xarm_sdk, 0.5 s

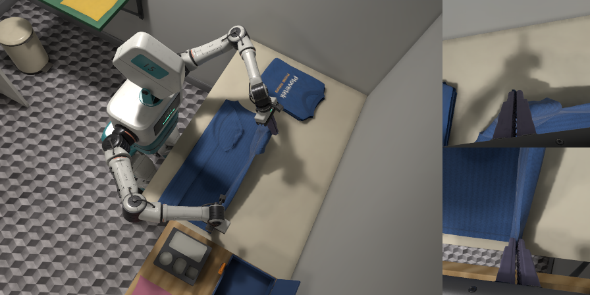R 549 -288 846, 0 0 -100, 100 0 0, 4. L 587 210 987, 50 0 -87, 0 -100 0, 3. Base. Camera 608 -597 2405, -12 39 -91, 87 49 9
right.set_servo_cartesian([548.9, -288.3, 846.1, -179.8, 0.1, 90.3])
right.set_gripper_position(29)
left.set_servo_cartesian([587.1, 209.9, 986.9, -179.9, -30.0, 0.0])
left.set_gripper_position(22)
base.move(0.0, 0.0, 0.0)

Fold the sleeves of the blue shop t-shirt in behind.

right.set_servo_cartesian([563.2, -288.5, 844.7, -179.9, 0.1, 90.3])
right.set_gripper_position(0)
left.set_servo_cartesian([620.7, 209.9, 984.5, -179.9, -30.3, 0.0])
left.set_gripper_position(0)
